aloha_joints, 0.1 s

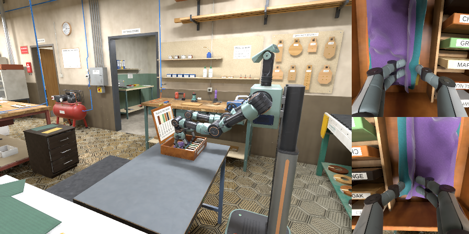R joints 45 -12 52 -2 -99 8, 618 -105 848, -5 10 -99, 100 0 -5, 21, tips 0 -20 145, 12 19 146, -12 19 146. L joints 46 -14 49 3 -95 10, 621 54 848, -4 -22 -97, -100 0 4, 19, tips 0 19 146, 12 -17 147, -12 -17 147. Torso joints 725. Base. Camera 44 1378 1458, 41 -88 -24, -91 -43 0
[0.800, -0.243, 0.849, 0.057, -1.659, 0.180, 0.15, 0.000, 0.019, 0.146, 0.012, -0.017, 0.147, -0.012, -0.017, 0.147, 0.778, -0.204, 0.914, -0.039, -1.731, 0.140, 0.17, 0.000, -0.020, 0.145, 0.012, 0.019, 0.146, -0.012, 0.019, 0.146, 0.725, 0.000, 0.000, 0.000]

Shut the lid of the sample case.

[0.845, -0.234, 0.774, 0.083, -1.669, 0.191, 0.20, 0.000, 0.022, 0.145, 0.012, -0.021, 0.147, -0.012, -0.020, 0.146, 0.813, -0.199, 0.854, -0.022, -1.742, 0.148, 0.20, 0.000, -0.021, 0.145, 0.012, 0.021, 0.146, -0.012, 0.021, 0.146, 0.725, 0.000, 0.000, 0.000]
